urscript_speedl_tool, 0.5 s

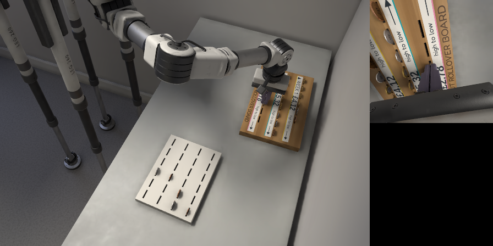R 283 939 781, 0 100 0, -94 0 34, 1. Base. Camera 978, 0 81 59, 100 0 0

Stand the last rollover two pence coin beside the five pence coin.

speedl(in_tool([-0.001, -0.002, -0.007, 0.00, 0.00, 0.00]), a=5)
rq_move(219)
set_base([0.000, 0.000, 0.000])
